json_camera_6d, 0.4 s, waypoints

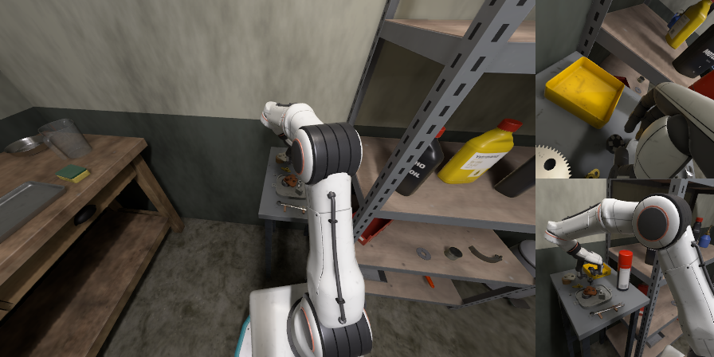R 157 -60 859, 0 70 72, 99 10 -10, 16, tips 24 40 154, 24 93 156, 9 62 105, -14 57 94, -30 56 84. Base. Camera 616, 0 -71 -70
{"arm": {"position": [0.157, -0.060, 0.859], "rotation": [0.137, -0.710, 0.691, 0.991, 0.098, -0.097], "gripper": 0.016, "thumb": [0.024, 0.040, 0.154], "index": [0.024, 0.093, 0.156], "middle": [0.009, 0.062, 0.105], "ring": [-0.014, 0.057, 0.094], "little": [-0.030, 0.056, 0.084]}, "base": [0.000, 0.000, 0.000]}

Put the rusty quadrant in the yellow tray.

{"arm": {"position": [0.086, -0.011, 0.788], "rotation": [0.295, -0.675, 0.677, 0.955, 0.212, -0.205], "gripper": 0.010, "thumb": [0.024, 0.045, 0.154], "index": [0.025, 0.087, 0.156], "middle": [0.009, 0.062, 0.104], "ring": [-0.014, 0.058, 0.093], "little": [-0.030, 0.056, 0.084]}, "base": [0.000, 0.000, 0.000]}
